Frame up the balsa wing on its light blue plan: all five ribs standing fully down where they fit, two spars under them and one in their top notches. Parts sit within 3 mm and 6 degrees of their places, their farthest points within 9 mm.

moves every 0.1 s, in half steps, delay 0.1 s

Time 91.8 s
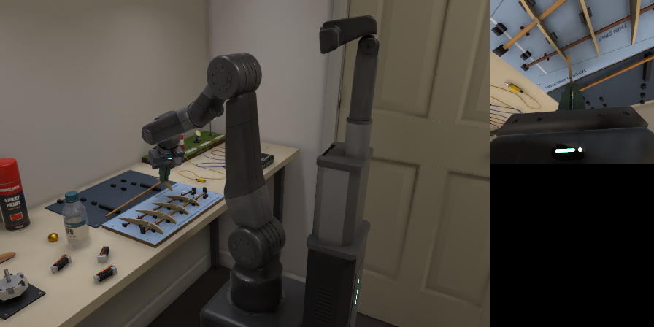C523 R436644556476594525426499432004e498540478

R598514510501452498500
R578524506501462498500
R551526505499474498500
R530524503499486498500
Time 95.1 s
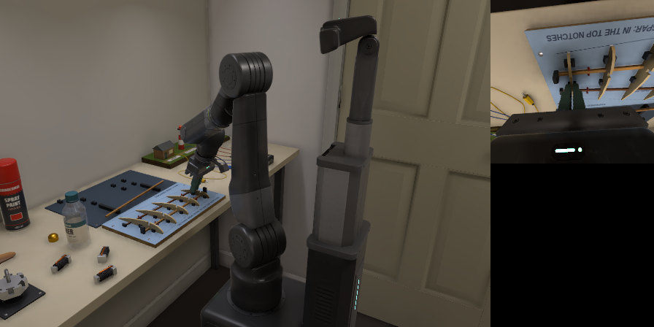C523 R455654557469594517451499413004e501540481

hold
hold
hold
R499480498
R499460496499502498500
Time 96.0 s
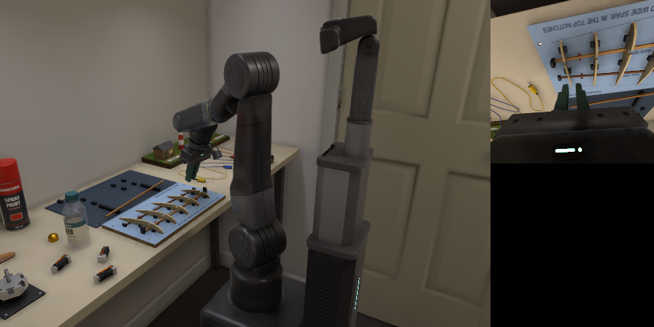C523 R452641556476596517442500419014e505540475

R436482467477554477500
R431496464474558480500
R428500463471560483500
R428500461469560485500
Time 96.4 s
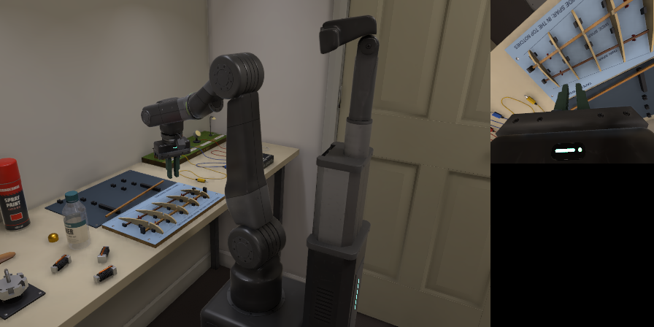C523 R435637547499600502411500454014e492542482

R427500459468560490500
R425500460465560493500
R423498460464558497500
R423498460467558500500
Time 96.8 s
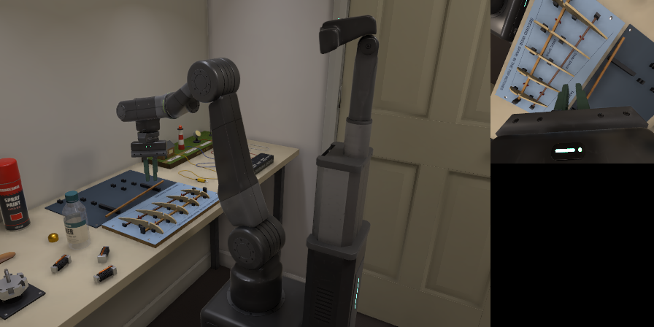C523 R421637540502598480400501492014e482545489

R426496462468556504500
R432496468471550508500
R446496477477540508500
R462496483486528508500
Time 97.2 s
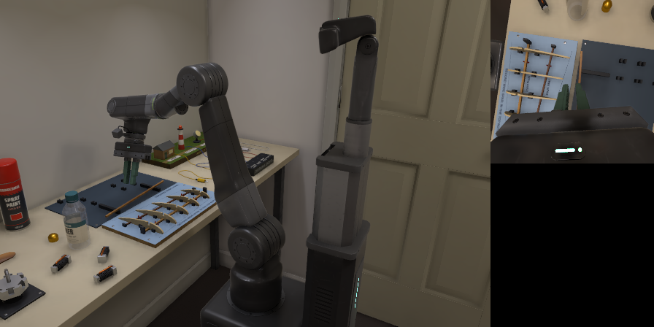C523 R405637532488591461405501530014e474549494

R479496489491516506500
R490498494497508503500
hold
hold
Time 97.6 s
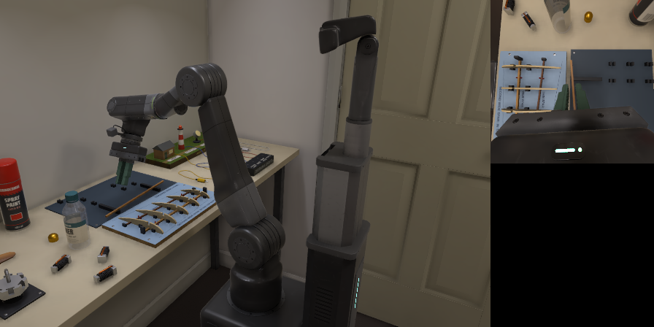C523 R401637531481589457408500540014e473549495

hold
hold
hold
R504498499
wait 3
R505508505
R510522514
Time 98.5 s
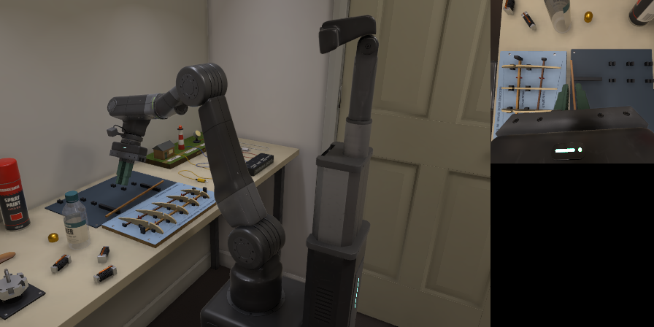C523 R401637531481589457408500540014e473549495

R512540522498502501500
R513554527
R513556526500500500500
R511552518
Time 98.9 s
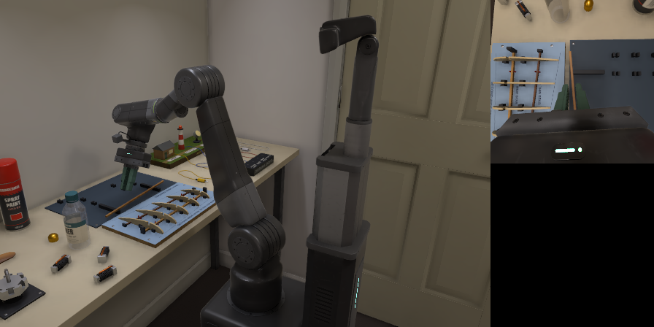C523 R403645535481588457409500541014e471551499

R506538509
R505526503
R502514499
R502506499
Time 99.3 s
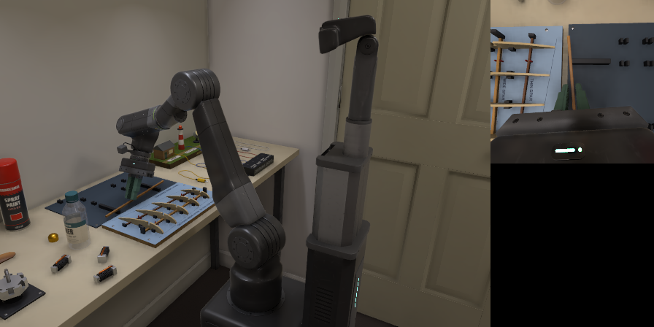C523 R405654538481588457409500541014e468554503

hold
hold
R499498498500500500487
hold
hold
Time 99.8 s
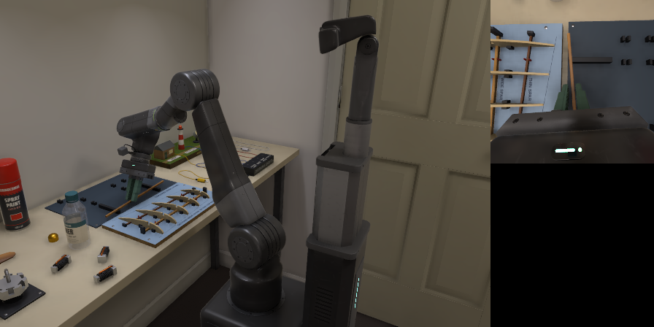C523 R405655538481588457409500541014e468554503

hold
hold
hold
hold
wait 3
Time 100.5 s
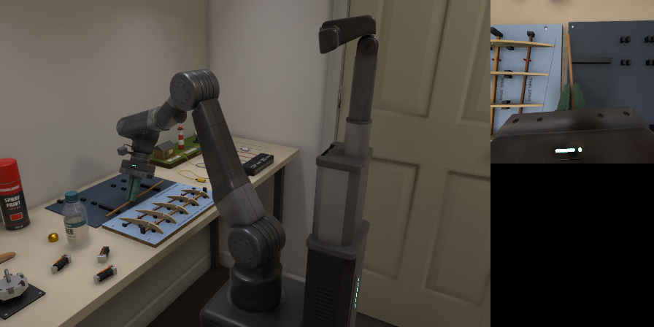C523 R405655538481588457409500541005e468554503

hold
R502498499
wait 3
R501490498
R505478497
R520468489
R538464478500502500500
